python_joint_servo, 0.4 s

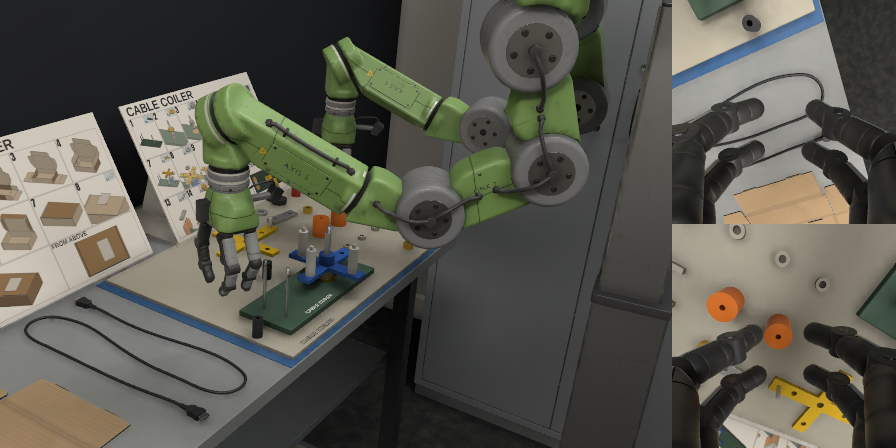R joints -2 -15 68 59 123 145 11, 493 -181 135, 1 1 -100, -40 92 1, 29, tips 18 -23 146, 18 23 146, -18 23 146, -18 -22 146. L joints 20 -17 67 68 108 162 56, 446 331 159, 0 -1 -100, -85 52 0, 30, tips 18 23 147, 18 -23 147, -18 -23 146, -18 23 147. Torso joints 780. Base. Camera -95 1259 737, 34 -85 -41, -91 -40 7
right.servo_j([-0.034, -0.261, 1.180, 1.029, 2.148, 2.524, 0.190])
right.gripper.move(0.029)
right.move_thumb(0.018, -0.023, 0.146)
right.move_index(0.018, 0.023, 0.146)
right.move_middle(-0.018, 0.023, 0.146)
right.move_ring(-0.018, -0.022, 0.146)
left.servo_j([0.355, -0.305, 1.168, 1.190, 1.881, 2.830, 0.972])
left.gripper.move(0.030)
left.move_thumb(0.018, 0.023, 0.147)
left.move_index(0.018, -0.023, 0.147)
left.move_middle(-0.018, -0.023, 0.146)
left.move_ring(-0.018, 0.023, 0.147)
torso.move(0.780)
base.move(0.000, 0.000, 0.000)

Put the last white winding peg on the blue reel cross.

right.servo_j([0.203, -0.351, 1.165, 1.133, 2.136, 2.524, 0.262])
right.move_ring(-0.018, -0.023, 0.147)
left.move_ring(-0.018, 0.022, 0.147)
